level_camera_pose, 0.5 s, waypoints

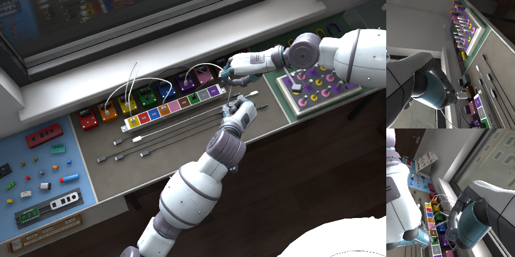R 111 1030 559, -35 94 3, -93 -35 8, 0, tips 24 49 134, 28 65 136, 9 56 79. L 113 1109 514, -35 68 65, -83 10 -54, 0, tips 21 -47 154, 25 -67 156, 8 -54 89. Base. Camera 1299, 0 93 37, 100 0 0
R528758390465594503407465508000t500500500i500500500m500500500 L528777378465568565417510446000t500500500i500500500m500500500 B500500500

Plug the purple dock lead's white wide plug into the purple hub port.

R524768405461592496408461492000t501512493i502490494 L525785392476566572411514457000t501490498i501507498m500499496
